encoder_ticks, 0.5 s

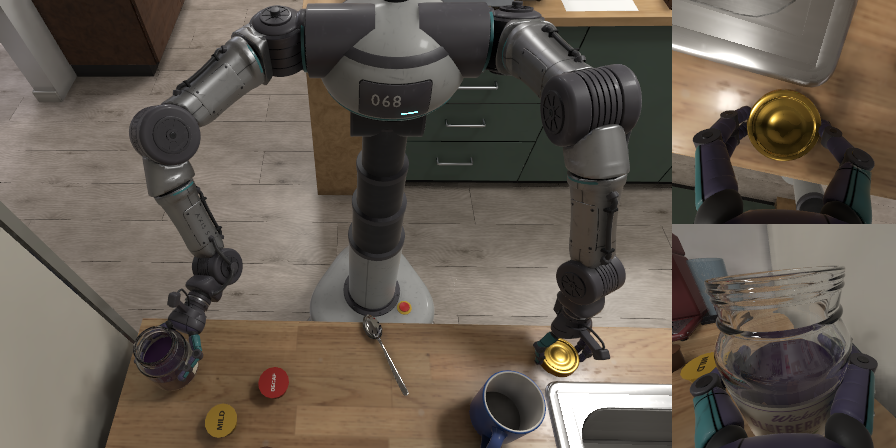R joints 88 43 34 84 159 -69 -119, 482 -338 976, 95 -32 -5, -32 -95 0, 58, tips 0 -35 95, 8 34 96, -8 34 96. L joints 112 6 -9 81 23 -14 71, 435 261 923, 30 5 -95, 18 -98 0, 52, tips 0 33 96, 8 -31 97, -8 -31 96. Torso joints 414. Camera 676 -61 1629, -57 -4 -82, -3 100 -3
3053,2539,2436,2999,3858,1259,696,58,0,-35,95,8,34,96,-8,34,96,3324,2114,1945,2968,2314,1884,2852,52,0,33,96,8,-31,97,-8,-31,96,414

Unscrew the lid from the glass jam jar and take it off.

2998,2501,2446,2911,3859,1282,732,43,0,3,84,8,4,91,-8,4,91,3323,2116,1946,2968,2314,1886,2851,38,0,-5,82,8,2,87,-8,2,87,414
